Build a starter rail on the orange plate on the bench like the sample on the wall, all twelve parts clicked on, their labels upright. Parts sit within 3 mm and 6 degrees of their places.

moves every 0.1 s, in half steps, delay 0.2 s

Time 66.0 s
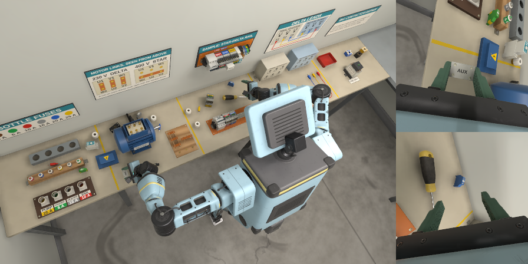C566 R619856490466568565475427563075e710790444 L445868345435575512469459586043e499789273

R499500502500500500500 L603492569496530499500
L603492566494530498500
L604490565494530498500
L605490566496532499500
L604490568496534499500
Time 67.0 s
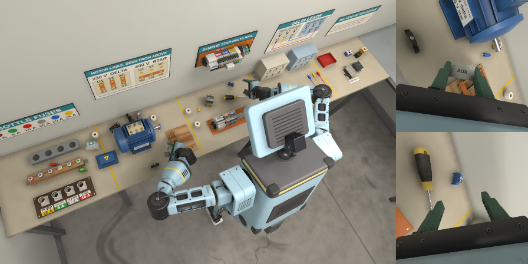C566 R620855491466568566476426563075e711790444 L503862383453574547526460588043e493798292

L605490566500536500500e500522590
L607490564501536498500e506518592
L607488564501534498500e512518594
L605490563502534501500e520518597
L605490563502534501500e527516598
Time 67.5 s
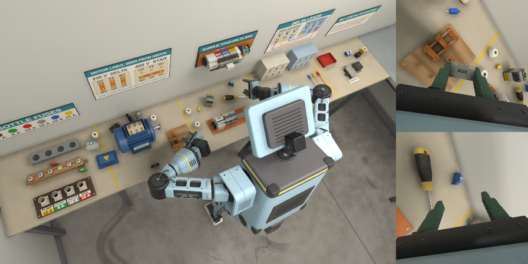C566 R620855491466568566476426563075e711790444 L532859402472575560554460574043e492805316

L607490564503532500500e534514595
L608488563503530500500e539510594
L605490560498528503500e550504600
L603492559490524507500e563494609
L600492560481520516500e582480621
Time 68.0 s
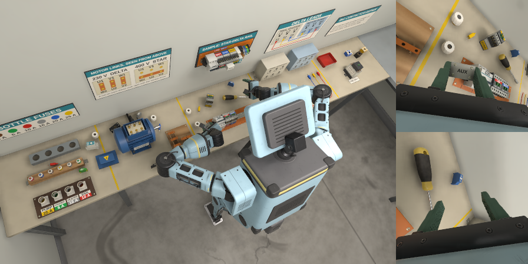C566 R620855491466567566476426563075e711790444 L561857420491574567574460554043e500810344

L597494557475516524500e602470624
L594494555474512528500e616468612
L589492551476508529500
L578496543482506524500
L561504533490504517500
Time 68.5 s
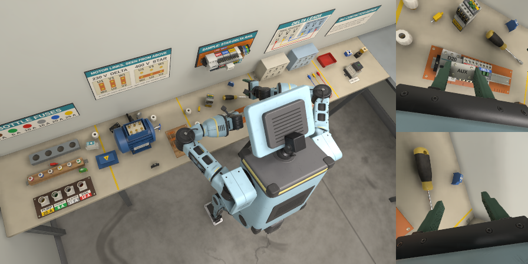C566 R620855491466567566476426563075e711790444 L589855437489584553588483545043e524804376

L539516524496504509500
L522528514499502504500
L511526506
L503512502
hold
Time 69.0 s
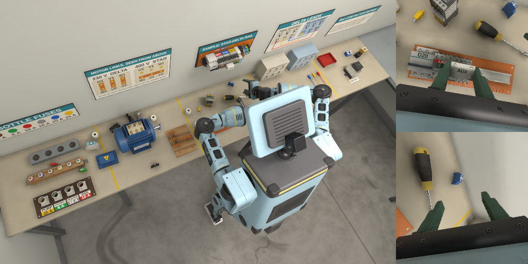C566 R620855491466568566476426563075e711790444 L603858445478587545591501542043e546803388

hold
hold
L499504502501500498500
L498506503500498497500
L499506502500498497500
L500506500
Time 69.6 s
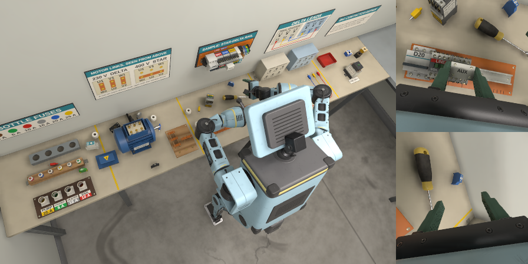C566 R620855491466567566476426563075e711790444 L603860446479586546591500542043e546804387

L500508500
L500506500
L499504502
L498504503
L501504498
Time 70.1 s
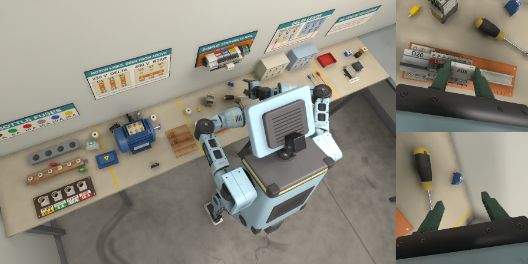C566 R620855491466567566476426563075e711790444 L603861446479587545590499543043e546805387

L502504494
L502506497
L500510500
L500518503
L499528504
L498534506
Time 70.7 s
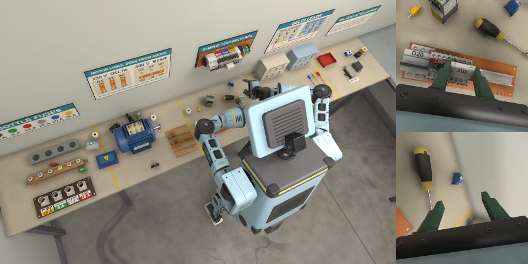C566 R620855491466567566476426563075e711790444 L603861446479586546590499543043e546805387

L498538506
L498540506
L498536506
L500522503
L500506500
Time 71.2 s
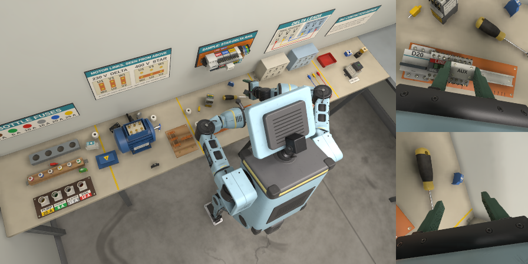C566 R620855490466567566476426563075e711790444 L603862446479586546590499543043e546806387

L500502500
hold
hold
hold
L500502500501500498512
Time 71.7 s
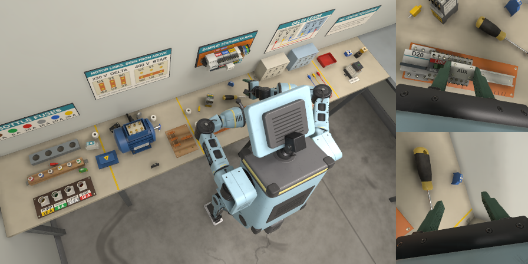C566 R620855491466567566476426563075e711790444 L603862446478587545590500543043e546806387

hold
hold
hold
hold
hold
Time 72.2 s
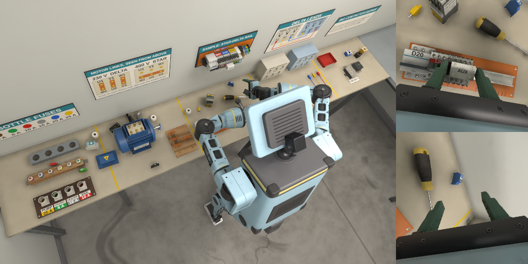C566 R620855491466567566476426563075e711790444 L603862446479586545590500543055e546806387

R468506486487502510503 L506482489
R432512474475504524511 L508462479e495474504
R403516466463510537500 L499454474500504500500
R389518458454514545500e446528509 L484458471499510504500
R395516457444512545500e451522506 L457460468499526512500
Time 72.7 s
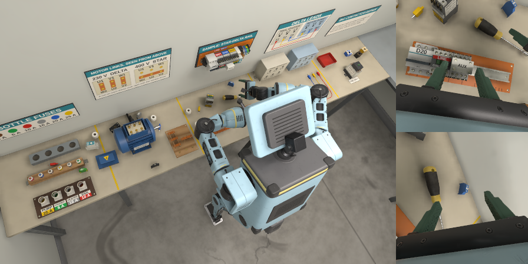C566 R610857487459571557486433573086e707792445 L604856443479586546590499543055e545803387

R407514458436506542500e460526503 L432464464501546518500
R413514460434500538500e463550500 L420468463504560525500
R417512463441498533500e462572494 L419468465506566532500
R435514477460498523500e462560491 L419468467507568538500
R455518487482498511500 L421470466507566538500
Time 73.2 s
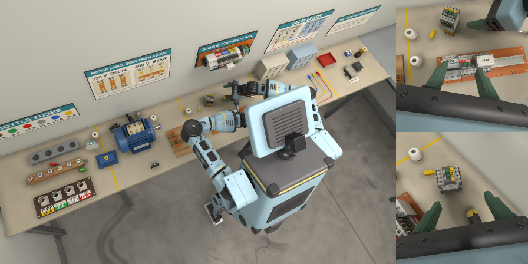C566 R584861475435574517510485598086e694801446 L589846433485582555599515505055e528793379

R476512495494500505500 L422468464508560536500
L423470465509552534500
R500500500500500500500 L439476472505538526500
L457484481502522517500e467480443
L479492492502510507500
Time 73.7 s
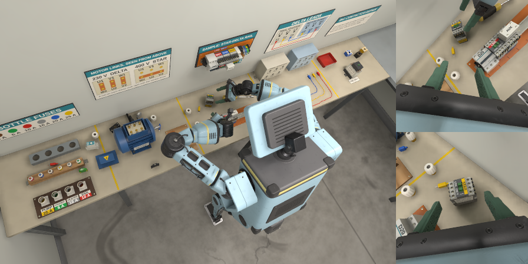C566 R575863472429570507510500600086e687810445 L567837424493573567577547457055e505781356

hold
L499500502
hold
hold
hold
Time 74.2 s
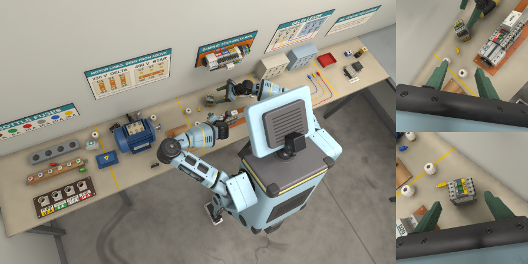C566 R575863472429571507510500600086e687810445 L563835422494572569571552452055e500779348

R490510500500498500500
R479518502500494500500
R469526502
R465532504
R468534503
R473530502
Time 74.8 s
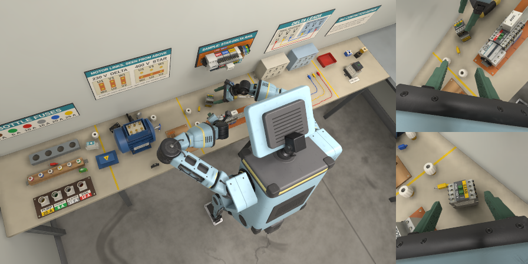C566 R571867472429571505507500600086e682812444 L563835422494573569571551452055e500779348

R479522502
R486516502
R492508501
hold
hold
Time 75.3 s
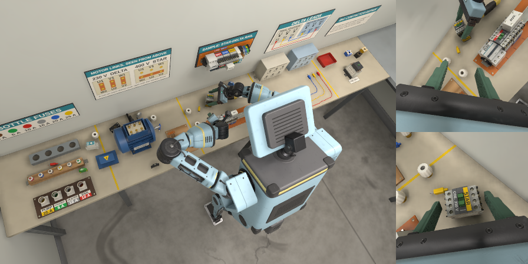C566 R564874473429571504507500600086e673817442 L563835422494572569571551452055e500779348

R500498500501500498467
hold
R500500500
R501502498
hold
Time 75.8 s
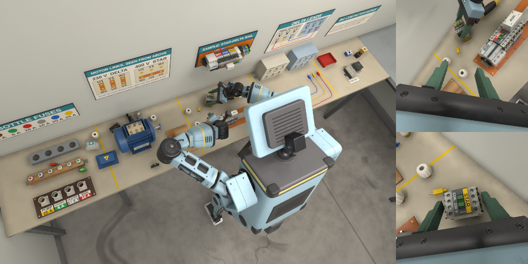C566 R564874473430571505507500600069e673816442 L563835422494572569571551452055e500779348

hold
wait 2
R505480496
R515458494503500500500
R537436487516500495500
R560430477527500488500
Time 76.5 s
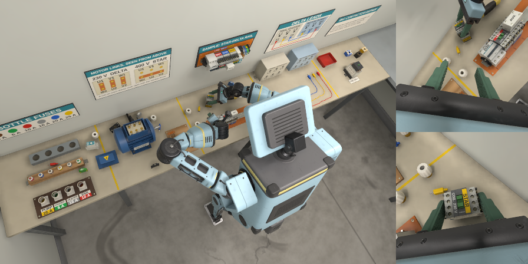C566 R564873472430571505507500600064e674816442 L563836422494573569571551452055e500779348

R573428472539502481500e570420517
R580430470548504476500
R583426469555504473500
R584424471556504472500
R587422467542498474500
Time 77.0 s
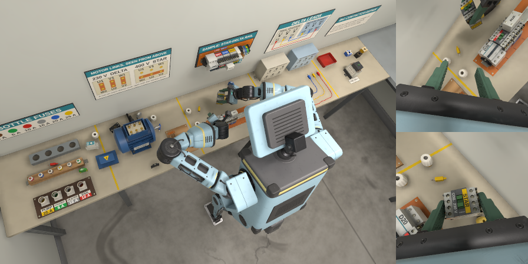C566 R581855467440575528506469595064e690798447 L563835422494572569571551452055e501779348

R589430461522490477500e563440489
R592454454494478485500e591452478
R589484447466470495500e615474466
R562526454452466504500
R528558469449466512500
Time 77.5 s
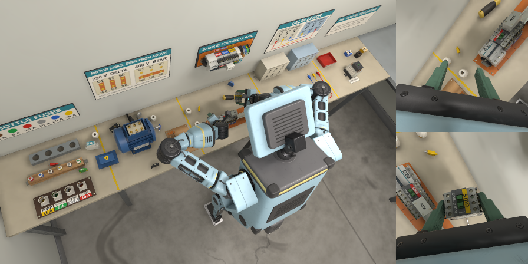C566 R605837457452575545491444582064e708784445 L563835422494572569571551452055e501779348

R509578482449468515500
R501580488450470517500e509578494
R500576490454474518500e496588495
R499568492466482515500
R496554495481490508500
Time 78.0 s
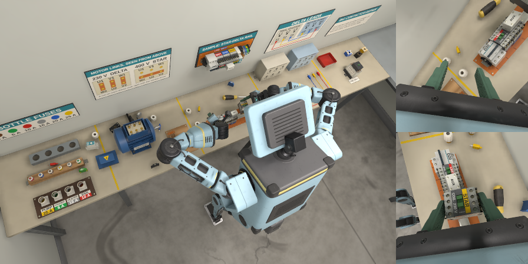C566 R614853449439579490466485593064e723795440 L563835422494572569571551452055e500779348

R495550494490494503500
R494536498
R496518499
R500504500
hold
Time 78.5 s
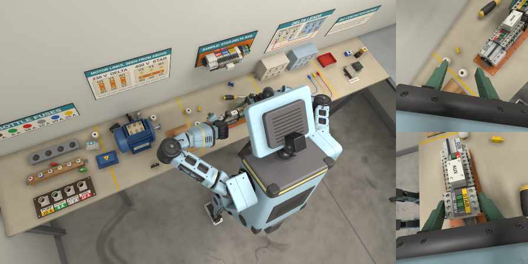C566 R613868447436571470457500590064e720808439 L563835422494573569571551452055e501779348

hold
R492502497500498500500
R485506496497494500500
R490506497
R496506499
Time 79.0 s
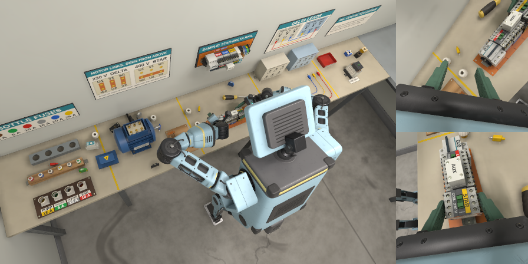C566 R612869446437571469456500590064e719808439 L563835422494572569571551452055e501779348

R500506500
R500506500
R499502502
R500500503
R501498498
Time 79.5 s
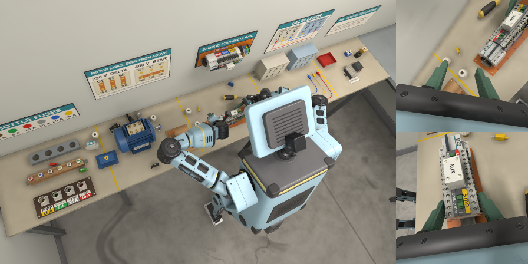C566 R611871446437570468455500589064e716810440 L563835422494573569571551452055e501779348

R504498495
R502500497
R501504498
R498512499
R497520498
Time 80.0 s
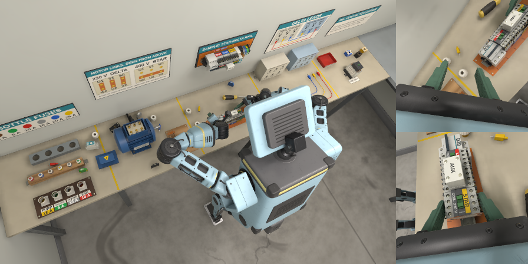C566 R611871446436570468455500589064e717810440 L563835422494573569571551452055e501779348

R495526496
R495532496
hold
R495528496
R498514499
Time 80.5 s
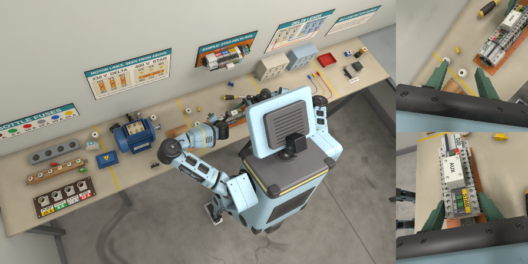C566 R611871446436570468455500589064e716811440 L564835421494572569571552452055e501779348

R501500498
R501498498
hold
R500496500
hold
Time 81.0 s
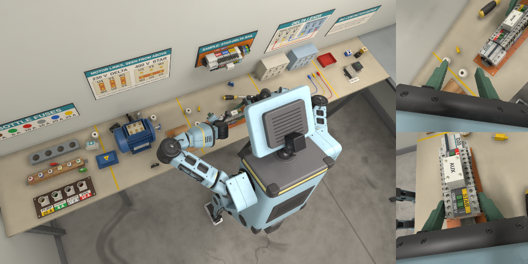C566 R611871446436570468455500589064e717810440 L563835422494573569571551452055e500779348

R500498500498500499511
hold
hold
hold
hold
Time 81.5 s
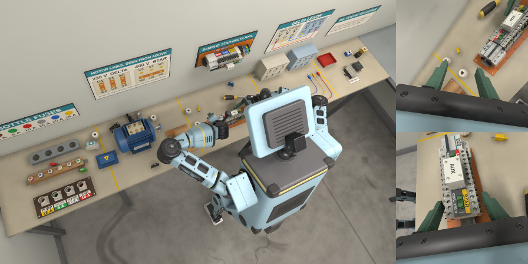C566 R611871446437570468455500589075e717810440 L563835422494572569571551452055e501779348

hold
R515486506
R530472513
R538464516
R536464515
R534462515
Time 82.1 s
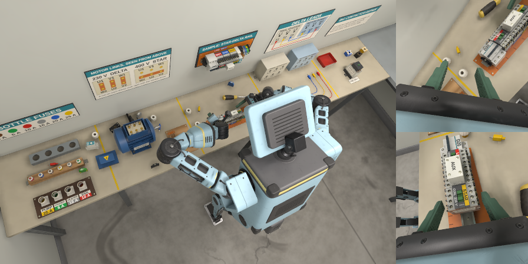C566 R615867448437571468455500589075e719809439 L563835422494572569571551452055e501779348

R528458513504498501500e525474494
R513456510519494502500e517468498
R496454505534488501500
R483454500552480501500
R472456497564474498500
